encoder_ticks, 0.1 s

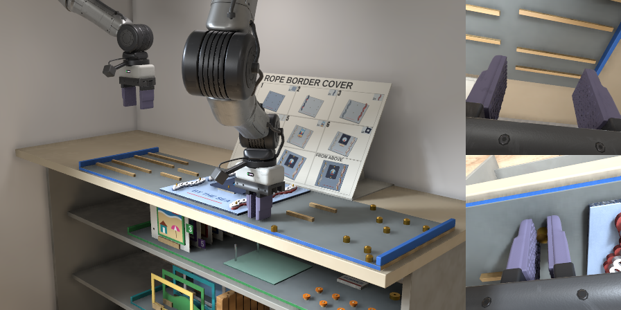R joints -35 15 -26 105 -4 -67 31, 99 -168 22, 0 0 -100, -2 100 0, 12. L joints -4 77 -63 135 26 -61 72, 151 339 197, 0 0 -100, -2 100 0, 67. Torso joints 686. Base. Camera -747 -977 415, 67 71 -22, 72 -69 0
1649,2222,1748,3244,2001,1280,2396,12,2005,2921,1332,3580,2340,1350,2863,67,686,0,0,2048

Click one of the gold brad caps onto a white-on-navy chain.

1663,2249,1719,3246,2009,1277,2431,0,2005,2921,1333,3581,2341,1349,2863,67,685,0,0,2048
